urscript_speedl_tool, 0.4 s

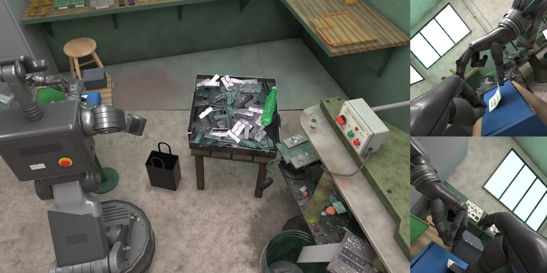R -704 1065 1313, -13 71 69, -13 -70 70, 91, tips 15 -8 124, 23 98 126, 6 98 125, -10 41 66, -21 39 59. L -759 1103 1334, 57 82 8, -81 57 -11, 0, tips 15 -42 123, 23 -48 125, 6 -49 124, -10 -43 56, -22 -42 51. Base. Camera 2017, -2 74 67, 100 2 0

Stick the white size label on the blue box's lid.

speedl(in_tool([0.001, -0.048, 0.018, 0.00, 0.00, 0.00]), a=5) # right
rq_move(14) # right
set_thumb([0.000, 0.000, 0.000]) # right
set_index([0.000, 0.000, 0.000]) # right
set_middle([0.000, 0.000, 0.000]) # right
set_ring([0.000, 0.000, 0.000]) # right
set_little([0.000, 0.000, 0.000]) # right
speedl(in_tool([0.006, -0.069, 0.070, 0.00, 0.00, 0.00]), a=5) # left
rq_move(254) # left
set_thumb([0.000, 0.000, 0.000]) # left
set_index([0.000, 0.000, 0.000]) # left
set_middle([0.000, 0.000, 0.000]) # left
set_ring([0.000, 0.000, 0.000]) # left
set_little([0.000, 0.000, 0.000]) # left
set_base([0.000, 0.000, 0.000])
